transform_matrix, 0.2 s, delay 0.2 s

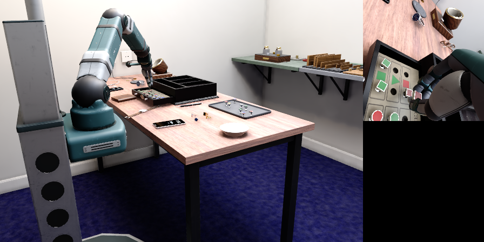R 461 603 82, 16 1 -99, 42 91 8, 7, tips 15 34 124, 21 58 126, 5 53 125. Base. Camera -80 -1011 419, 39 87 -31, 91 -42 -3
matrix: -0.895 0.418 0.157 0.461 0.425 0.905 0.011 0.603 -0.137 0.077 -0.988 0.082; gripper: 0.007; thumb: 0.015 0.034 0.124; index: 0.021 0.058 0.126; middle: 0.005 0.053 0.125
base: 0.000 0.000 0.000

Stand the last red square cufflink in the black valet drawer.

matrix: -0.911 0.379 0.164 0.468 0.388 0.921 0.029 0.667 -0.140 0.090 -0.986 0.065; gripper: 0.000; thumb: 0.017 0.041 0.122; index: 0.021 0.052 0.124
